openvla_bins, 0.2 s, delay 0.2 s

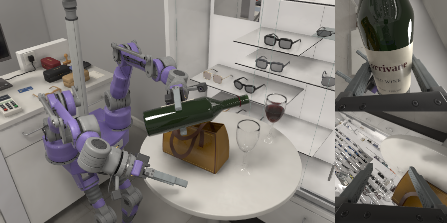R 24 197 855, 89 36 27, -35 16 92, 80. L 37 22 849, 3 52 -86, -20 -84 -51, 71. Camera 1803, -3 -85 -53

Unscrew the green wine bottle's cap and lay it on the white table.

128 128 128 128 128 128 255 128 131 130 126 124 134 195
